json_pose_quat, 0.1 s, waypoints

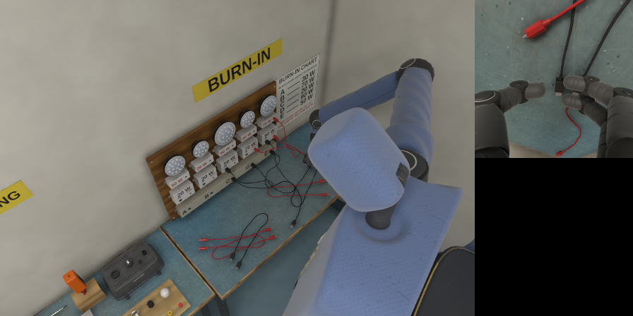R 497 -746 36, -1 -22 -98, 96 28 -7, 24, tips 0 -24 159, 15 23 160, -15 23 160. Base. Camera 8 395 1424, 47 -50 -73, -78 -61 -8
{"arm": {"position": [0.497, -0.746, 0.036], "rotation": [0.062, 0.593, 0.798, -0.089], "gripper": 0.024, "thumb": [0.000, -0.024, 0.159], "index": [0.015, 0.023, 0.160], "middle": [-0.015, 0.023, 0.160]}, "base": [0.000, 0.000, 0.000]}

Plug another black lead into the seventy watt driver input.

{"arm": {"position": [0.499, -0.746, 0.026], "rotation": [0.070, 0.542, 0.833, -0.083]}}
